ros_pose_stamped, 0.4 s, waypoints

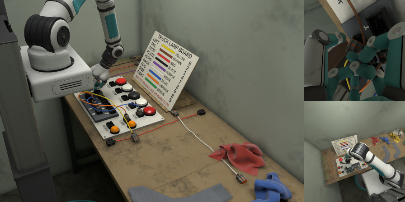R 278 335 77, -56 12 -82, -1 -99 -14, 30, tips 0 -38 148, 25 -9 108, -5 -6 133, -12 19 145, 20 6 93. Base. Camera -124 -1027 894, 41 73 -54, 87 -49 1
pose: {position: {x: 0.2780, y: 0.3352, z: 0.0768}, orientation: {x: -0.954, y: -0.016, z: 0.292, w: 0.066}}
gripper: {position: 0.0298}
thumb: {thumb_x: 0.0000, thumb_y: -0.0384, thumb_z: 0.1484}
index: {index_x: 0.0253, index_y: -0.0086, index_z: 0.1082}
middle: {middle_x: -0.0046, middle_y: -0.0055, middle_z: 0.1330}
ring: {ring_x: -0.0125, ring_y: 0.0194, ring_z: 0.1449}
little: {little_x: 0.0199, little_y: 0.0063, little_z: 0.0928}
base: {forward: 0.0000, left: 0.0000, turn_left: 0.000}

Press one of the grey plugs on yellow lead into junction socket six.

pose: {position: {x: 0.2778, y: 0.3349, z: 0.0764}, orientation: {x: -0.954, y: -0.016, z: 0.293, w: 0.066}}
gripper: {position: 0.0247}
thumb: {thumb_x: 0.0000, thumb_y: -0.0314, thumb_z: 0.1473}
index: {index_x: 0.0255, index_y: -0.0081, index_z: 0.1089}
middle: {middle_x: -0.0044, middle_y: -0.0054, middle_z: 0.1333}
ring: {ring_x: -0.0124, ring_y: 0.0189, ring_z: 0.1459}
little: {little_x: 0.0193, little_y: 0.0066, little_z: 0.0938}
base: {forward: 0.0000, left: -0.0001, turn_left: 0.000}
